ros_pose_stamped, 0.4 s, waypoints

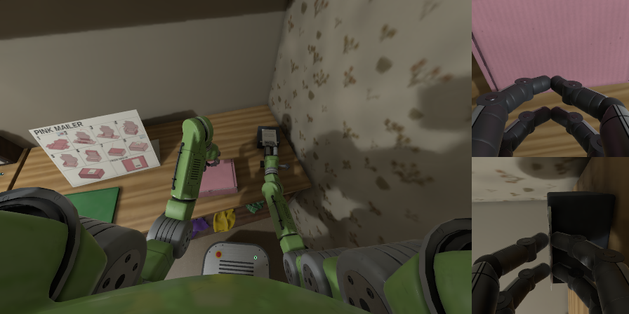R 636 -136 75, 100 1 -3, -3 0 -100, 0, tips 19 -9 146, 18 8 147, -18 9 147, -18 -8 147. L 477 145 148, 17 0 -98, -2 100 0, 0, tips 19 6 146, 18 -7 146, -18 -6 145, -18 7 146. Base. Camera 102 5 778, 54 4 -84, 7 -100 0
right_pose: {position: {x: 0.6357, y: -0.1358, z: 0.0747}, orientation: {x: -0.509, y: 0.508, z: -0.490, w: 0.493}}
right_gripper: {position: 0.0003}
right_thumb: {thumb_x: 0.0185, thumb_y: -0.0085, thumb_z: 0.1465}
right_index: {index_x: 0.0184, index_y: 0.0077, index_z: 0.1470}
right_middle: {middle_x: -0.0184, middle_y: 0.0086, middle_z: 0.1470}
right_ring: {ring_x: -0.0184, ring_y: -0.0077, ring_z: 0.1473}
left_pose: {position: {x: 0.4766, y: 0.1451, z: 0.1483}, orientation: {x: -0.009, y: 0.996, z: 0.000, w: 0.087}}
left_gripper: {position: 0.0000}
left_thumb: {thumb_x: 0.0186, thumb_y: 0.0062, thumb_z: 0.1459}
left_index: {index_x: 0.0184, index_y: -0.0068, index_z: 0.1461}
left_middle: {middle_x: -0.0184, middle_y: -0.0057, middle_z: 0.1455}
left_ring: {ring_x: -0.0184, ring_y: 0.0073, ring_z: 0.1459}
base: {forward: 0.0000, left: 0.0000, turn_left: 0.000}

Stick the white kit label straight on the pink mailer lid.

right_pose: {position: {x: 0.6357, y: -0.1358, z: 0.0745}, orientation: {x: -0.509, y: 0.507, z: -0.490, w: 0.494}}
right_gripper: {position: 0.0005}
right_thumb: {thumb_x: 0.0185, thumb_y: 0.0114, thumb_z: 0.1350}
right_index: {index_x: 0.0184, index_y: -0.0225, index_z: 0.1286}
right_middle: {middle_x: -0.0184, middle_y: -0.0212, middle_z: 0.1285}
right_ring: {ring_x: -0.0184, ring_y: 0.0236, ring_z: 0.1277}
left_pose: {position: {x: 0.4767, y: 0.1450, z: 0.1483}, orientation: {x: -0.009, y: 0.996, z: 0.000, w: 0.087}}
left_thumb: {thumb_x: 0.0186, thumb_y: 0.0039, thumb_z: 0.1449}
left_index: {index_x: 0.0184, index_y: -0.0037, index_z: 0.1443}
left_middle: {middle_x: -0.0184, middle_y: -0.0024, middle_z: 0.1440}
left_ring: {ring_x: -0.0184, ring_y: 0.0043, ring_z: 0.1440}
base: {forward: 0.0002, left: 0.0000, turn_left: 0.000}
